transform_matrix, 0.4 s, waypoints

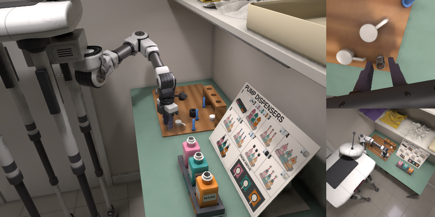R 548 -77 46, 0 0 -100, 37 -93 0, 32. Base. Camera 406 -1012 703, 11 85 -52, 98 -17 -6
matrix: 0.928 0.372 -0.003 0.548 0.372 -0.928 -0.001 -0.077 -0.003 0.000 -1.000 0.046; gripper: 0.032
base: 0.000 0.000 0.000

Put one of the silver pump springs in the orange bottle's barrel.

matrix: 0.928 0.373 -0.002 0.548 0.373 -0.928 -0.001 -0.077 -0.003 0.000 -1.000 0.046; gripper: 0.010
